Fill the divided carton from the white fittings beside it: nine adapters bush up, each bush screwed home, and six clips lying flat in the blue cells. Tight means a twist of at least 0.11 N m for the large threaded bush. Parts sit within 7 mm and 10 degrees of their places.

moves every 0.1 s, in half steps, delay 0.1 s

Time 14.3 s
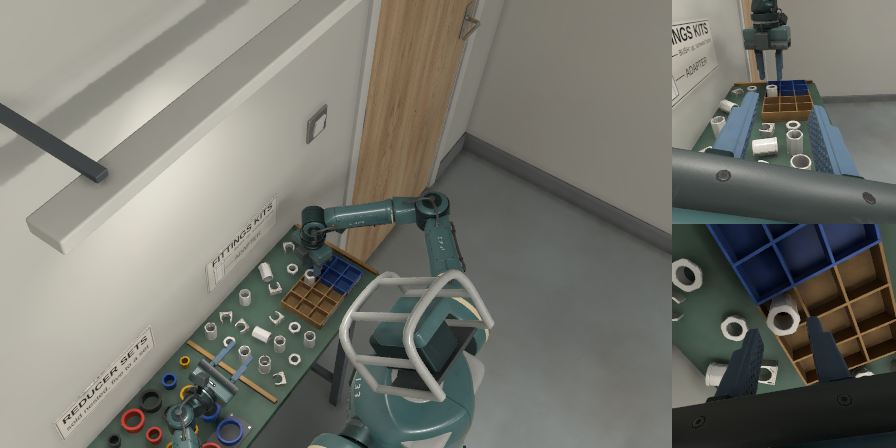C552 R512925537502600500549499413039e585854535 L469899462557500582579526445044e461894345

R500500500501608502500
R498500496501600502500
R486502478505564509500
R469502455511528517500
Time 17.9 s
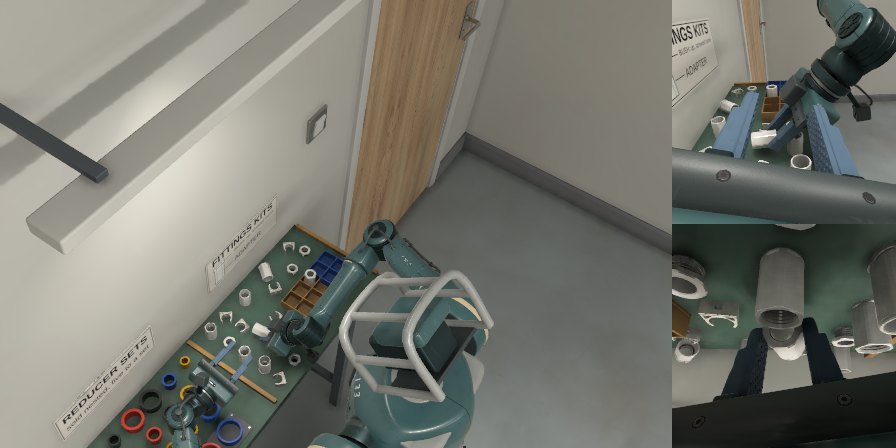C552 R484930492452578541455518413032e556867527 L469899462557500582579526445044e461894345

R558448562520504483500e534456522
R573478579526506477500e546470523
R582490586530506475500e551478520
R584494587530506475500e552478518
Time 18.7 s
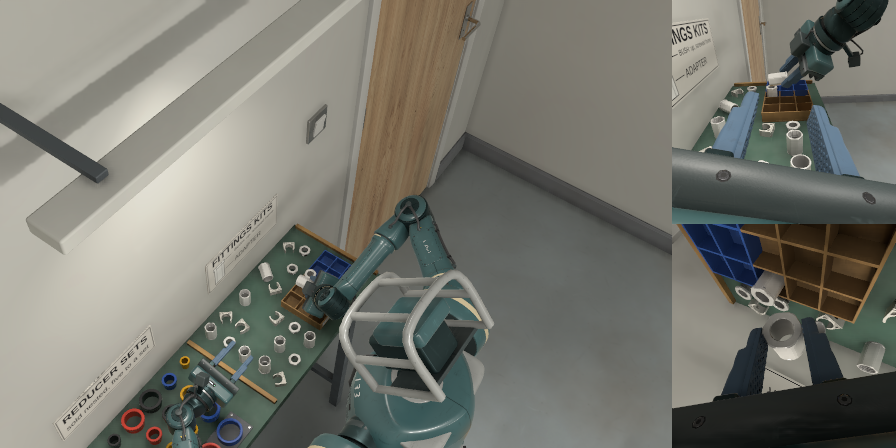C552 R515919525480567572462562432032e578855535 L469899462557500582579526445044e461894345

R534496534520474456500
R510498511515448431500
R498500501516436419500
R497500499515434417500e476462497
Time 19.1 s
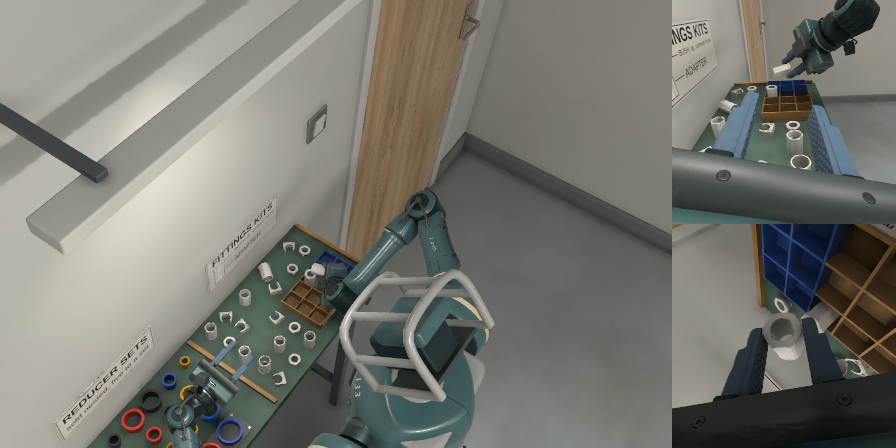C552 R521918531486562577507578438032e578850535 L469899462557500582579526445044e461894345

R499500498514434416500
R500500500515434417500
R500500500513434418500
R500500500514434416500e489480497
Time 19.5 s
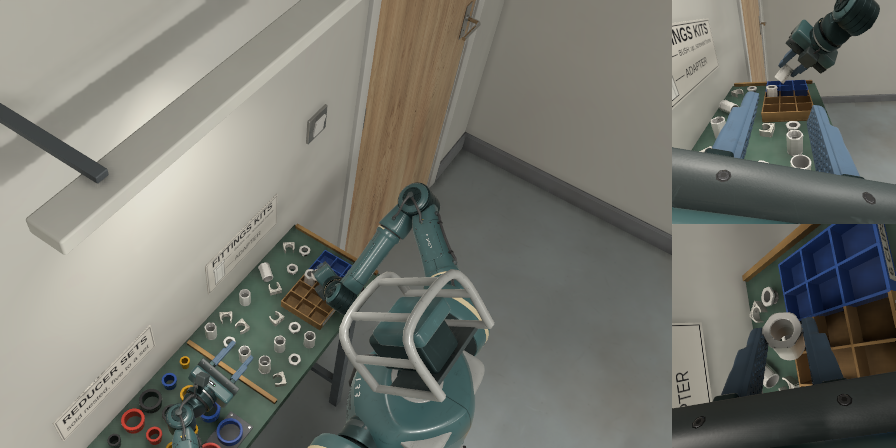C552 R521919531485562577577556470032e573842534 L469899462557500582579526445044e461894345

R500500500514434416500e494496497
R500500500513438423500e499502498
R499500498509462452500e504504503
R499500498502488483500
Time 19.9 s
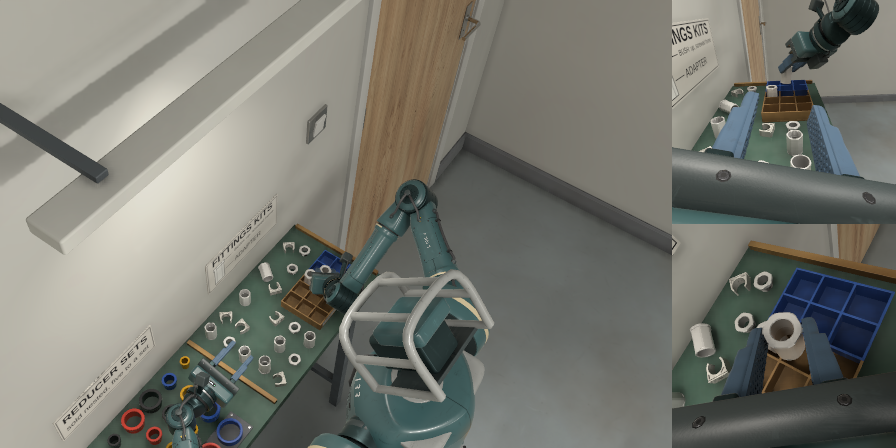C552 R521918531485562577599504516032e573842534 L469899462557500582579526445044e461894345

R500500500501498497500
hold
hold
R501516502
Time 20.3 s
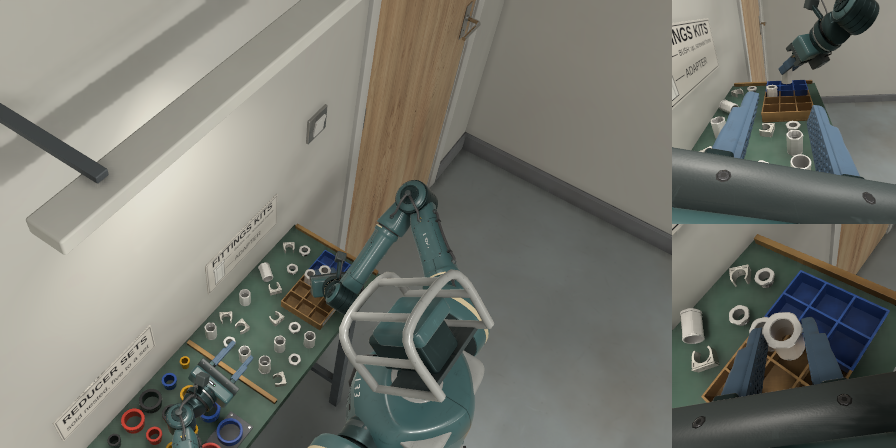C552 R521918531485562577598501518032e573842534 L469899462557500582579526445044e461894345

R499532503501500497500
R499544503
R498550501499498498500
R500548500
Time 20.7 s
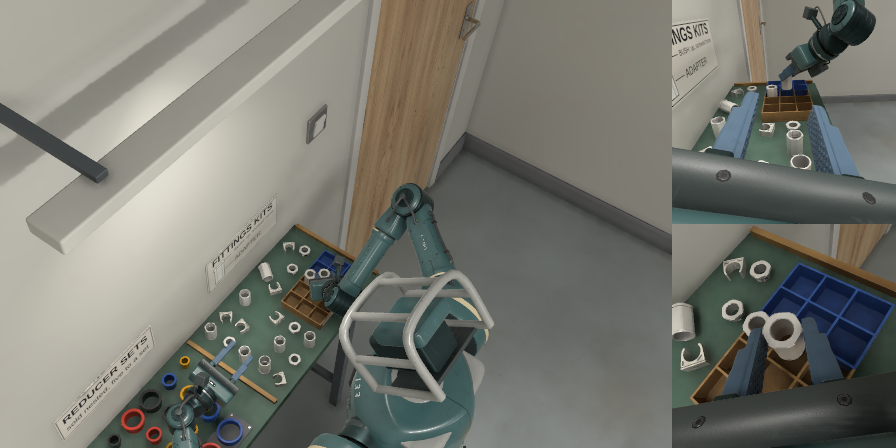C552 R521926532486562577598499518032e569847533 L469899462557500582579526445044e461894345

R500538500
R500524500
R500512500500500500510
R502504499500500500507
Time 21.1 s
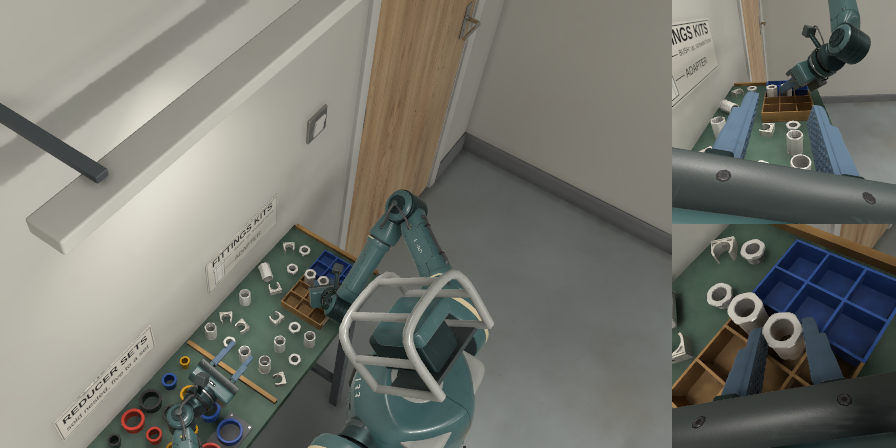C552 R521933532486563577598499519032e567850533 L469899462557500582579526445044e461894345

hold
R500498500
hold
hold
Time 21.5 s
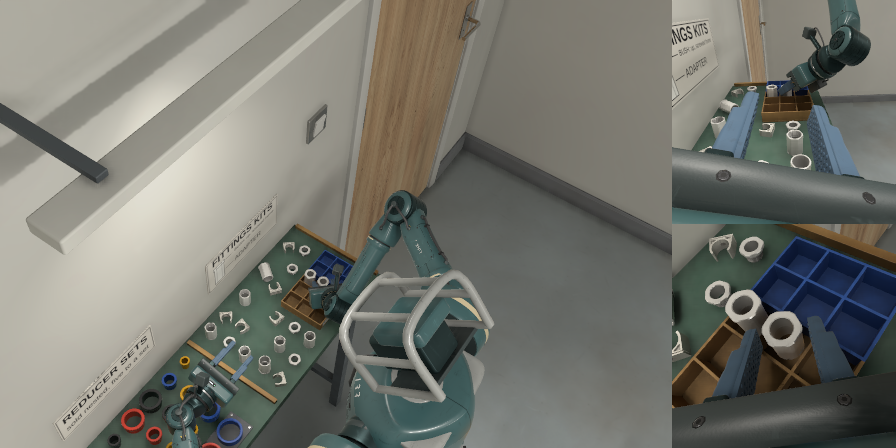C552 R521933532486563577598499519042e567850533 L469899462557500582579526445044e461894345

hold
hold
hold
R492470502497500499500e521494505 L500500500520500530500
R480446506493500495500e534480509 L500500500541500560500
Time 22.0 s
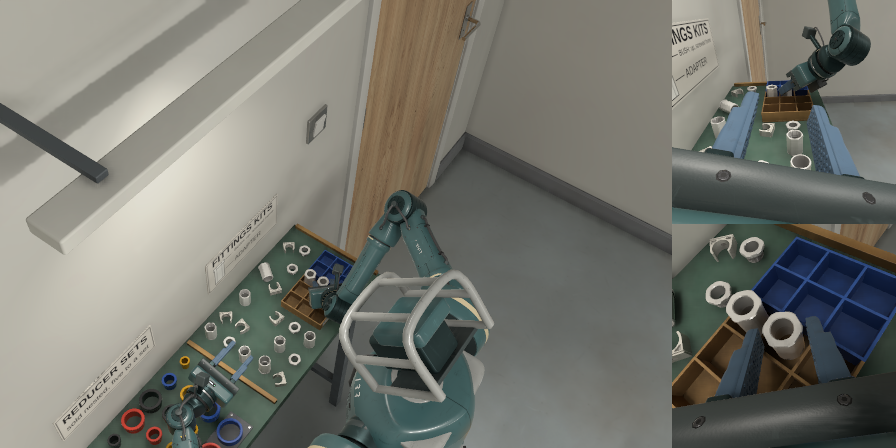C552 R521933532486563576598499519039e569850533 L469899462557500582579530446044e462895345

R454462511481498490503e510470502 L502500499550500569500
R424488515472496485500e478474493 L500500500551500570500
R409502516467494484500 L498502501548500570500
R408504515464494483500 L498500501548500570500
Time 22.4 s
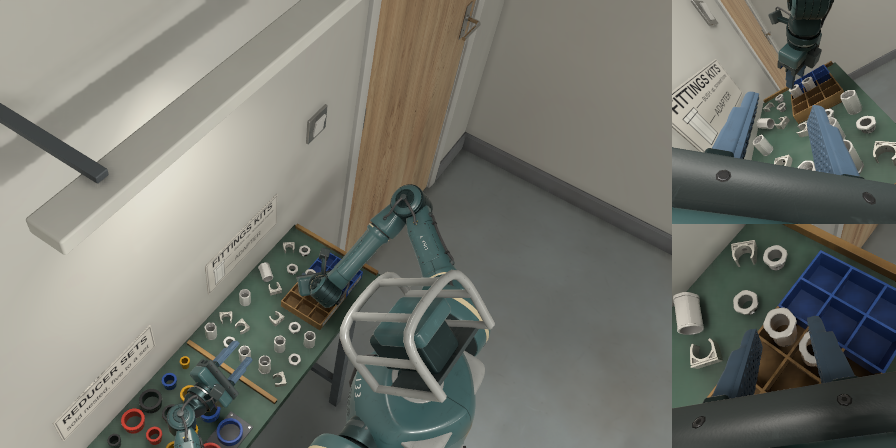C552 R509926534491575565597493521042e567845533 L469899462557500582548581467044e465900346

R411504515466494482500 L500500500550500569500
R413504514466494482500 L500500500546500566500
R422504512469494485500 L500500500529500541500
R438502510476496488500
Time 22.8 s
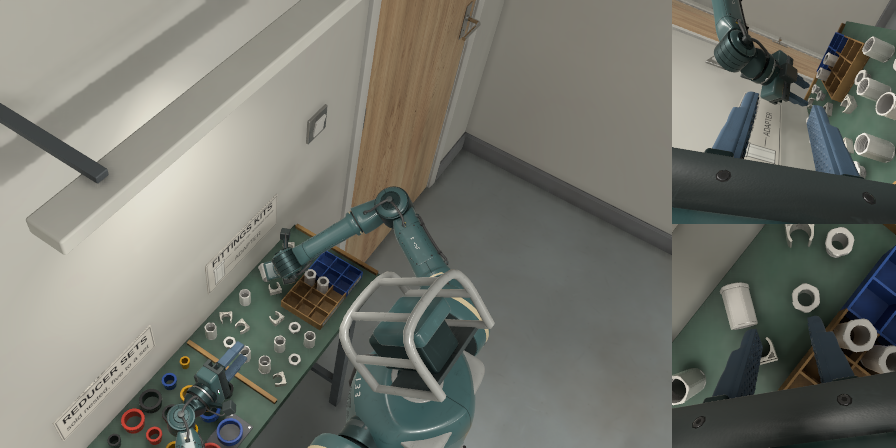C552 R489927538500590543595487528042e554846528 L469899462557500582502600498044e468903348

R467500506487498493500 L500500500
hold
R501500502
hold
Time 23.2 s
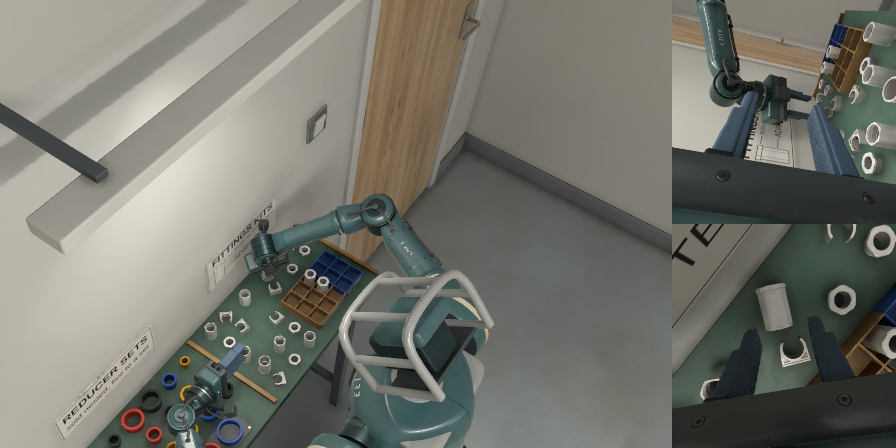C552 R483927538503593536594485530042e551847526 L469899462557500582500600500044e468903348

R500502500498500501500
R498510501488500504500
R498522501480500506500
R500538500475500509500
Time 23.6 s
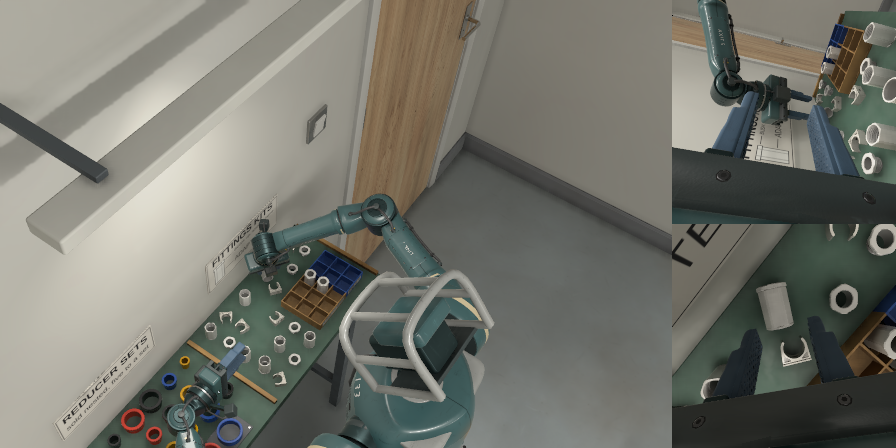C552 R483928539502595530594489531042e552849527 L469899462557500582500600500044e468903348

R498546501476502510500
R500552500485502506500
R500548500494500501483
R499528498
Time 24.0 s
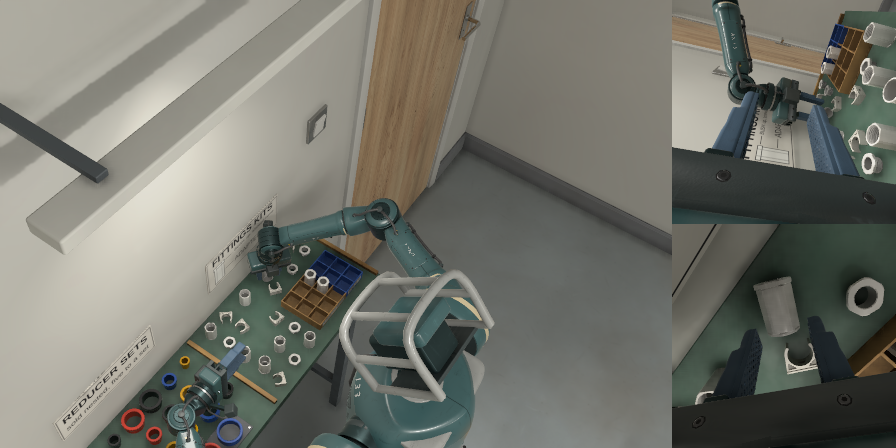C552 R483939539497599517595498531042e553856527 L469899462557500582500600500044e468903348

hold
hold
hold
hold
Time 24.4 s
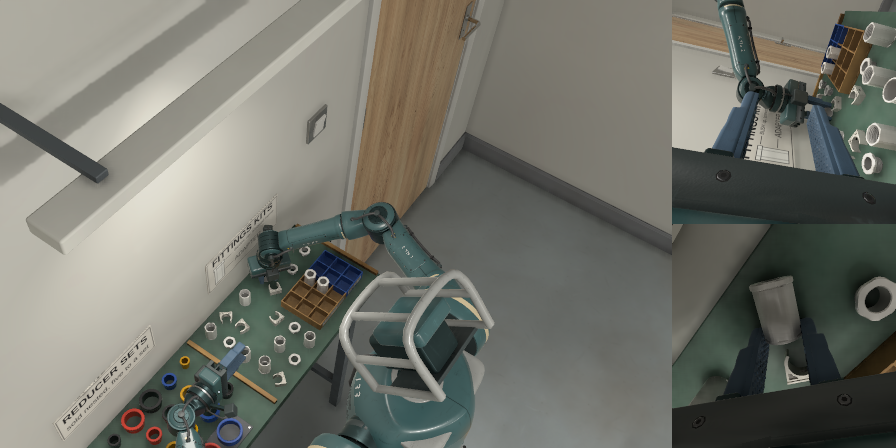C552 R482941538497599517595498531029e553856527 L469899462557500582500600500044e468903348

R500500500500500500495
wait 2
R500472500
R501442497
R499422485500496500500
R498418467500492500500
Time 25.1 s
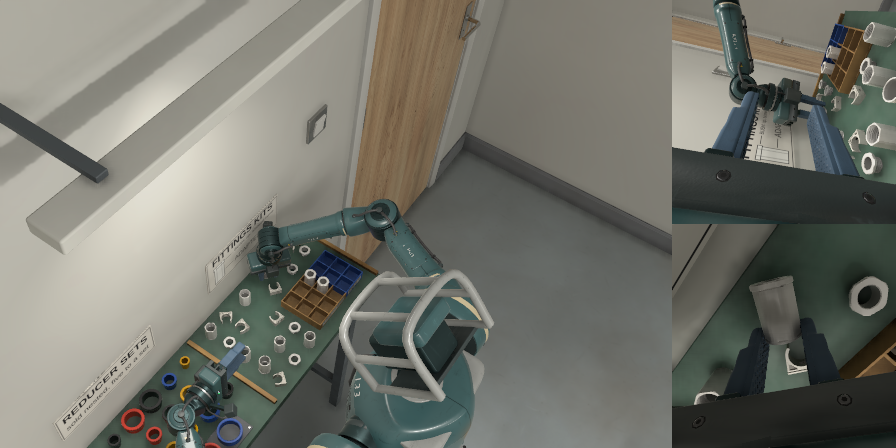C552 R482933538497599517595498532029e555851529 L469899462557500582500600500044e468903348

R495432439500486500500
R495454417500480500500
R494468408500476500500e487474493
R493470406498476501500e484474491
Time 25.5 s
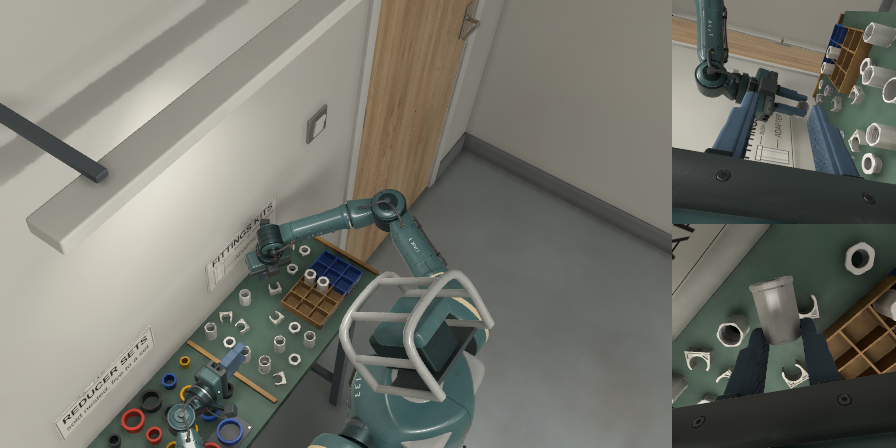C552 R482919523494598516590498543029e555844528 L469899462557500582500600500044e468903348

R492470403498476501500
R492470403498476501500
R492470404498476501500
R494472404499476498500
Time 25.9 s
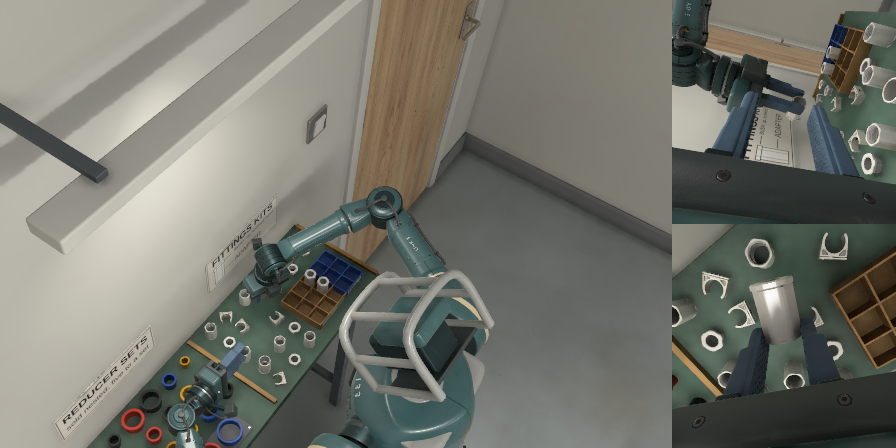C552 R480913502490599514581499559029e550840525 L469899462557500582500600500044e468903348

R494472404499476498500
R492470404498476501500
R492470404498476501500
R493472406498476501500e462478466
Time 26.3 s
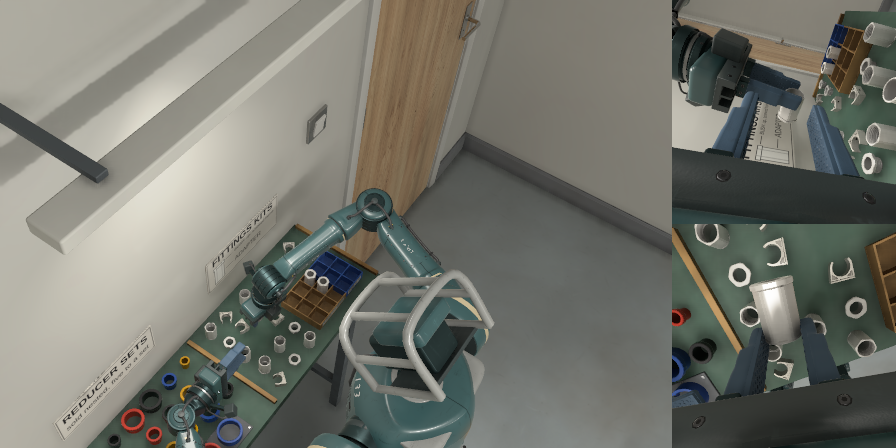C552 R479906481488599512568499573029e542836519 L469899462557500582500600500044e468903348

R495476417498480501500
R497480434498484501500
R498488462500490500500
hold
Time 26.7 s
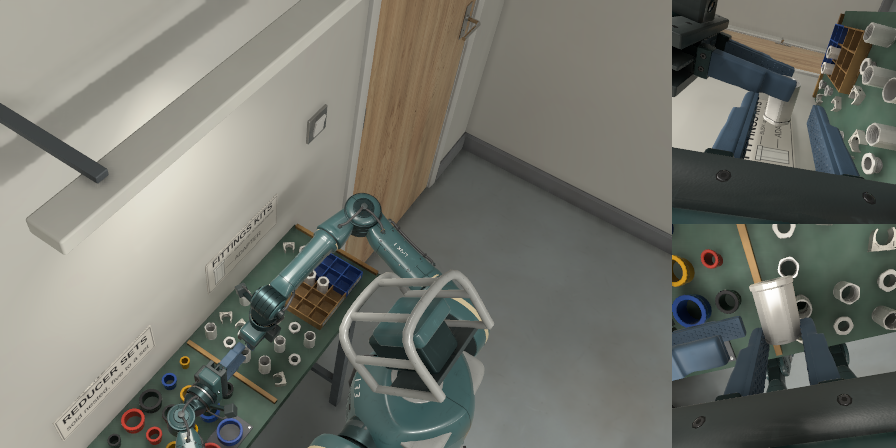C552 R478901465486599509557500582029e536833513 L469899462557500582500600500044e468904348

hold
hold
hold
hold
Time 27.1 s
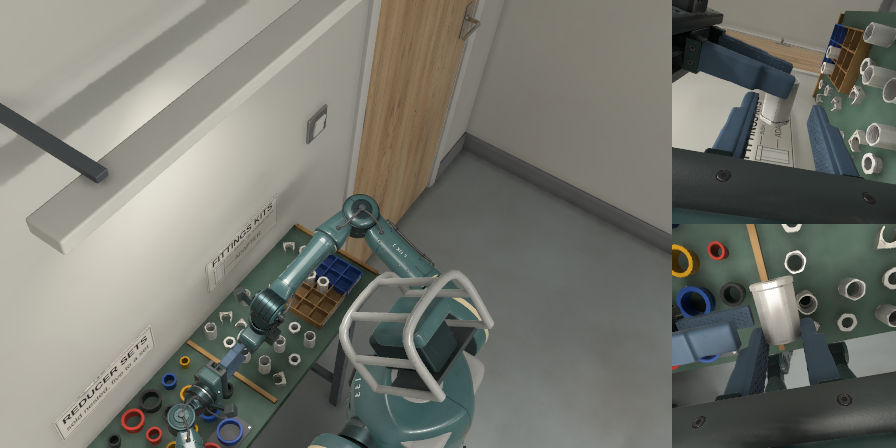C552 R478901464486599510557500582029e536833513 L469899462557500582500600500044e468904348

R494504480499500498500
R488506464
R479504457
R478502462 L500500500500500500480
